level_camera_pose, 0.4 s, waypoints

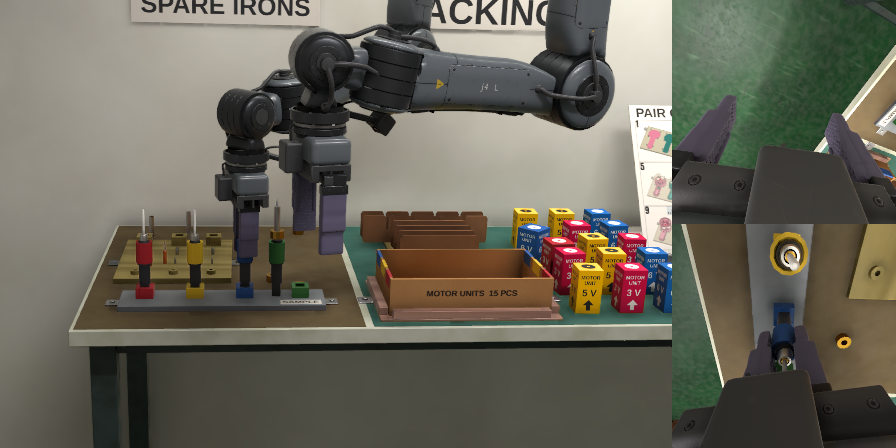R -128 436 1417, 0 100 0, -31 0 95, 23. L -14 322 1113, 0 100 0, -33 0 94, 94. Base. Camera 528, 1 27 96, 100 -3 0
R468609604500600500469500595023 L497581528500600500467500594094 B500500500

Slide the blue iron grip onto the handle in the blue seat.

R468610604500600500467500594039 L496581528
